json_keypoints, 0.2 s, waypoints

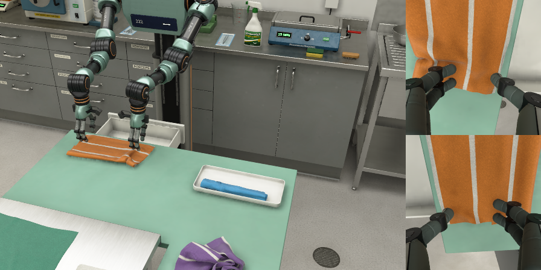R 645 -110 895, 3 3 -100, 100 0 3, 57, tips 0 -38 146, 12 36 146, -12 37 146. L 640 120 895, 2 -4 -100, -100 0 -2, 50, tips 0 34 145, 12 -33 147, -12 -33 147. Base. Camera 1964 764 1884, -81 -23 -55, -28 96 1
{"right": {"points": [642.3, -113.8, 1015.4, 606.6, -110.1, 894.5, 684.1, -109.9, 896.4], "thumb": [0.0, -38.0, 145.7], "index": [11.5, 36.4, 146.4], "middle": [-11.5, 36.8, 146.3]}, "left": {"points": [637.0, 124.3, 1015.0, 604.8, 119.5, 894.3, 675.0, 119.6, 896.0], "thumb": [0.0, 34.3, 145.3], "index": [11.5, -32.9, 146.7], "middle": [-11.5, -33.4, 147.0]}, "base": [0.0, 0.0, 0.000]}

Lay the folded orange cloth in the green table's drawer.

{"right": {"points": [640.9, -114.1, 1016.4, 604.9, -110.5, 895.5, 682.9, -110.3, 897.5], "thumb": [0.0, -37.7, 145.6], "index": [11.5, 36.4, 146.2], "middle": [-11.5, 37.2, 146.4]}, "left": {"points": [635.6, 124.1, 1016.1, 603.5, 119.3, 895.3, 673.8, 119.5, 897.1], "thumb": [0.0, 34.0, 145.2], "index": [11.5, -33.0, 146.6], "middle": [-11.5, -33.5, 147.0]}, "base": [8.5, 2.0, -0.001]}
